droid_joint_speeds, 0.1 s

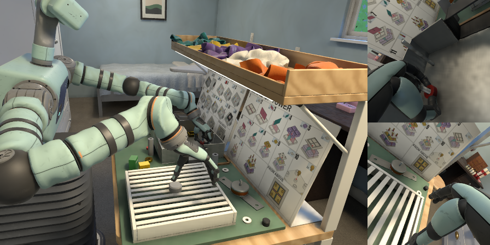R joints 10 85 16 115 92 -89 70, 488 -450 146, 0 0 -100, 97 -26 0, 81, tips 13 -10 103, 18 89 104, 3 90 105. L joints 85 24 -61 59 85 -57 17, 666 -39 24, 3 -4 -100, -67 74 -5, 8, tips 12 -24 91, 16 -52 92, 5 -38 53. Torso joints 158. Base. Camera 296 -978 521, 27 89 -37, 96 -27 4

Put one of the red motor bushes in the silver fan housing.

[0.00, 0.00, 0.00, 0.00, 0.00, 0.00, 0.00, 0.00, 0.000, 0.000, 0.000, 0.000, 0.000, 0.000, 0.000, 0.000, 0.000, -0.04, 0.00, -0.02, 0.04, -0.10, 0.07, 0.08, 1.00, 0.000, 0.000, 0.000, 0.000, 0.000, 0.000, 0.000, 0.000, 0.000, 0.000, 0.000, 0.000, 0.00]
